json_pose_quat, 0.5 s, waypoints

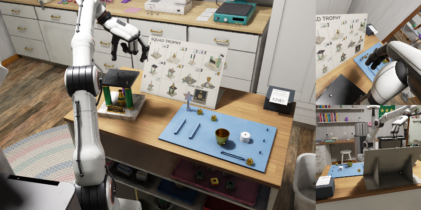R 670 33 1065, 0 -2 -100, 9 -100 2, 109, tips 21 -10 176, 34 121 178, 9 120 178, -14 57 94, -31 55 85. Base. Camera -438 -347 1650, 78 19 -59, 20 -98 -5
{"arm": {"position": [0.670, 0.033, 1.065], "rotation": [0.010, 0.999, 0.043, 0.001], "gripper": 0.109, "thumb": [0.021, -0.010, 0.176], "index": [0.034, 0.121, 0.178], "middle": [0.009, 0.120, 0.178], "ring": [-0.014, 0.057, 0.094], "little": [-0.031, 0.055, 0.085]}, "base": [0.000, 0.000, 0.000]}

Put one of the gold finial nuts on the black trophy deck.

{"arm": {"position": [0.664, -0.072, 1.067], "rotation": [0.007, 0.992, 0.124, 0.005], "gripper": 0.089, "thumb": [0.022, -0.012, 0.176], "index": [0.034, 0.097, 0.178], "middle": [0.009, 0.097, 0.178], "little": [-0.030, 0.055, 0.084]}}
